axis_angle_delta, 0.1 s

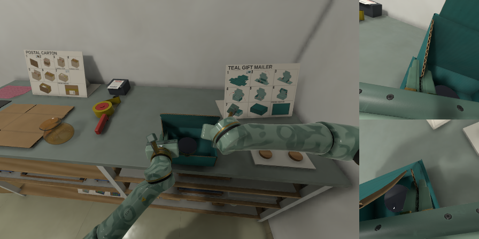R 502 -97 986, 67 -2 -74, -12 -99 -8, 2. L 508 103 959, 97 11 -23, 14 -99 7, 2. Base. Head 5 43. Camera 144 7 1390, 72 6 -69, 9 -100 0

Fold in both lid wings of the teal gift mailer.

right position: -1.0 0.4 -1.8; rotation: -0.04 -0.99 0.13 7.6; gripper: 0.0
left position: -0.6 -0.7 -1.4; rotation: 0.02 -0.97 -0.26 7.8; gripper: 0.0
